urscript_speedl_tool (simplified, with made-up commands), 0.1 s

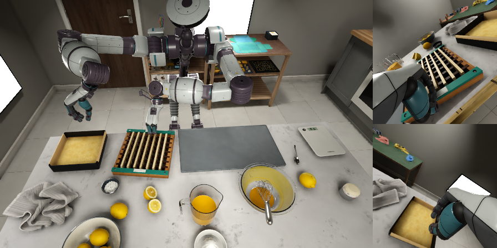R -476 654 719, 0 100 -1, -100 0 1, 15, tips 22 40 153, 30 75 154, 6 76 155. L -189 875 842, -1 100 0, 8 0 100, 0, tips 24 -49 132, 28 -65 133, 9 -55 86. Base. Camera 913, 0 70 72, 100 0 0

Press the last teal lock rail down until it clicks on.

right: speedl(in_tool([0.000, 0.000, 0.000, 0.00, 0.00, 0.00]), a=5)
right: rq_move(224)
right: set_thumb([0.000, 0.000, 0.000])
right: set_index([0.000, 0.000, 0.000])
right: set_middle([0.000, 0.000, 0.000])
left: speedl(in_tool([-0.005, 0.000, 0.033, 0.02, -0.01, -0.04]), a=5)
left: rq_move(255)
left: set_thumb([0.000, -0.045, -0.026])
left: set_index([0.001, 0.034, -0.026])
left: set_middle([0.000, 0.000, -0.029])
set_base([0.000, 0.000, 0.00])
